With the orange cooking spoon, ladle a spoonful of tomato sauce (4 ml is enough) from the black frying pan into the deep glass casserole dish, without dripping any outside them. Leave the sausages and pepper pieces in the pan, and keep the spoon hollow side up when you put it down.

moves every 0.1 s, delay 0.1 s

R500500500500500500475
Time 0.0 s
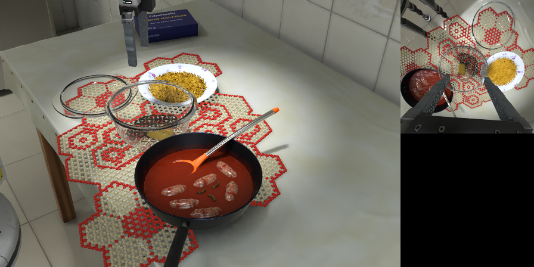C537 R464624483500600500520500598080e407531426

R503501499500499499500
R508503496500497498500
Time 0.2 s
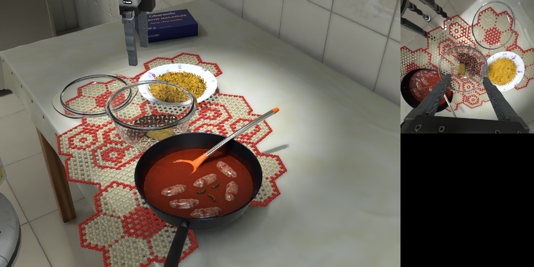C537 R464624483500600500520500598067e407531426

R517507492501494495500
R528511487501491493500
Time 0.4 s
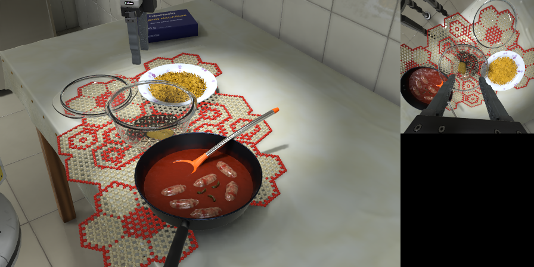C537 R465625482502600500517500598055e407531426

R538515483502488490500
R546517479502486488500
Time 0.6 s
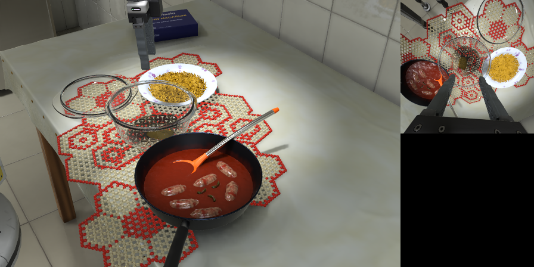C537 R471627480507600501511498599055e408531425

R549518478502484486500
R550518477502483486500
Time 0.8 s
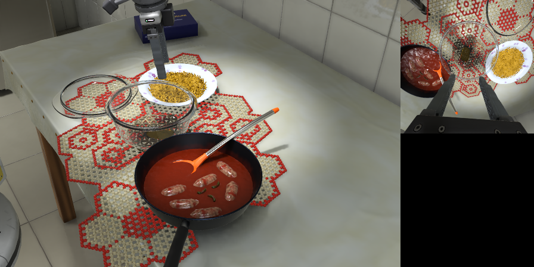C537 R480631476514599504501496600055e410532424

R550518478502483486500
R551518478502484486500
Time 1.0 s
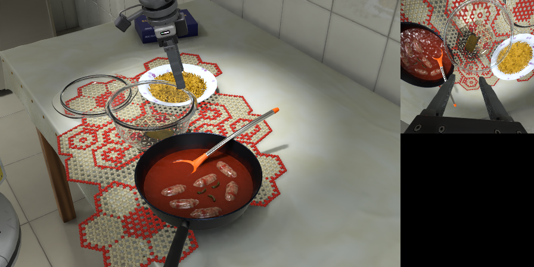C537 R489634471523597507490496599055e413532423

R550519478502484486500
R549518478502484486500
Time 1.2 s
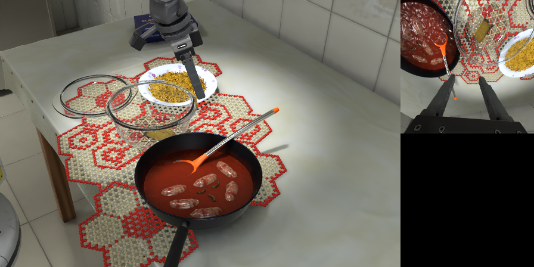C537 R499638467530595511479496598055e417534421

R546517479502484486500
R542515482502486487500
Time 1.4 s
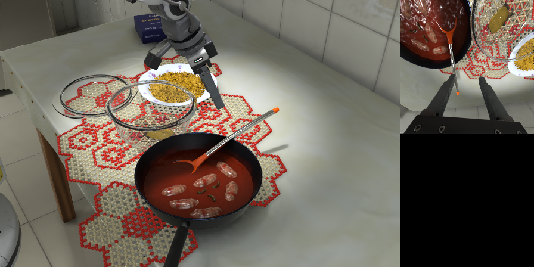C537 R508641463537592515468497595055e421535418

R533512486502489490500
R523507490502493493500
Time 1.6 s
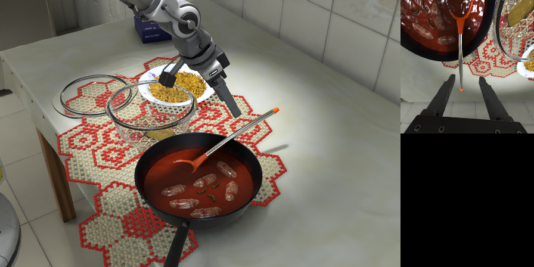C537 R515644460543588520459499591055e426537415

R513504494501496496500
hold
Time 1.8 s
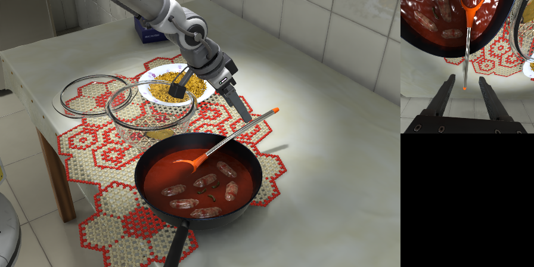C537 R519645458545586523456500590055e429539411

hold
hold
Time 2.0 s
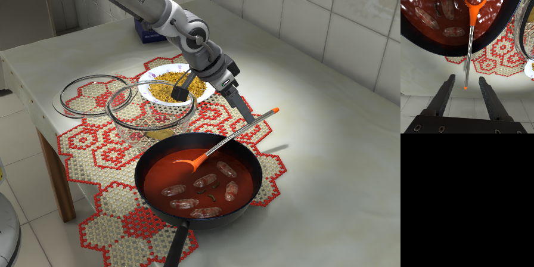C537 R520645457546586523455500589055e430540411

hold
R501504501
R503508502
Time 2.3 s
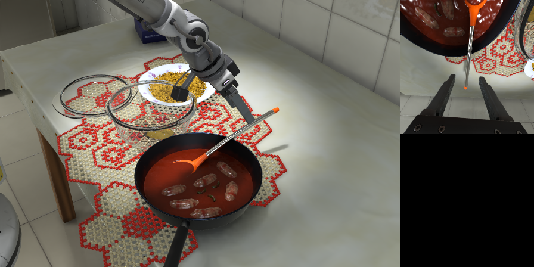C537 R520645457546586523455500589055e430540411

R507517504500499501500
R510523505500499501479
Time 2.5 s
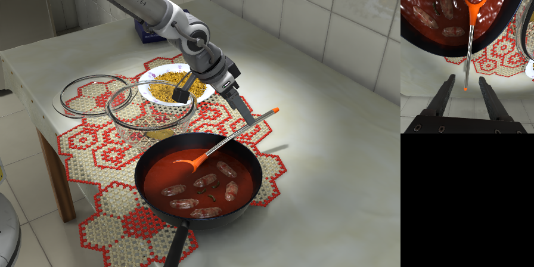C537 R521647458546586523455500589055e431540411

R512527506
R512527507
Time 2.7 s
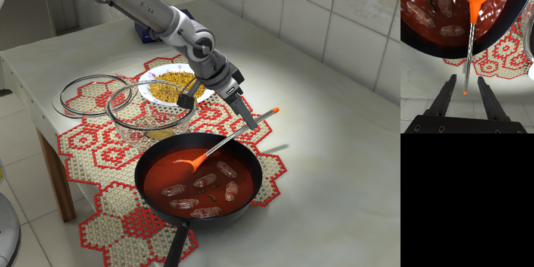C537 R523652459545586523454500589042e434543412

R511524507
R510519505
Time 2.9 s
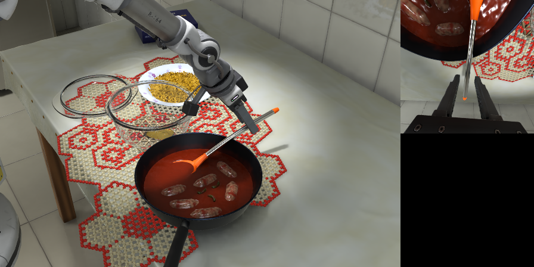C537 R525657460545586523454500589034e437547413

R506512503
R504507502
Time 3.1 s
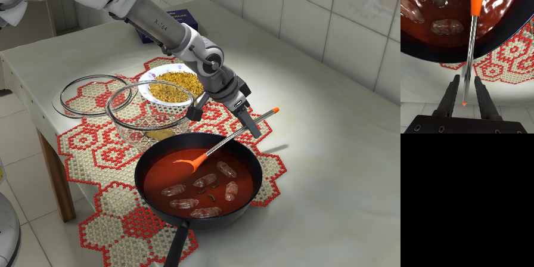C537 R527660461545586523454500589034e440551415

hold
hold
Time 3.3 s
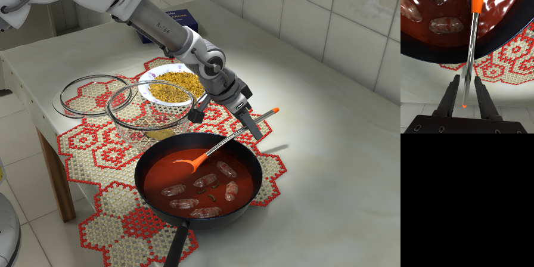C537 R528661461545586523454500589034e441552415

hold
R500500500500500500466
hold
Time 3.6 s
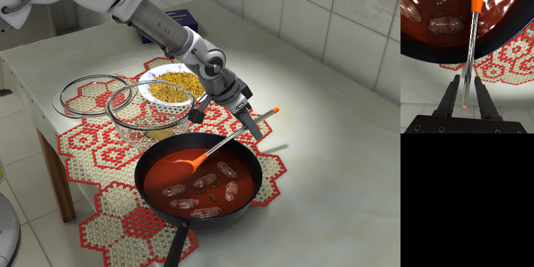C537 R528662461545586523454500589034e441552415

hold
hold
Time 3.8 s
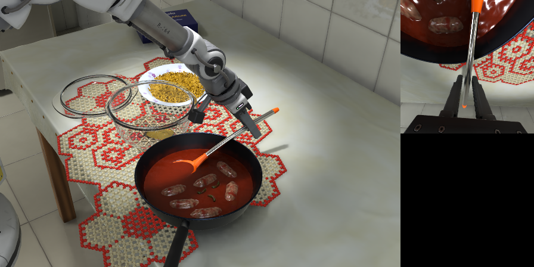C537 R528662461545586523454500589014e441552415

hold
hold
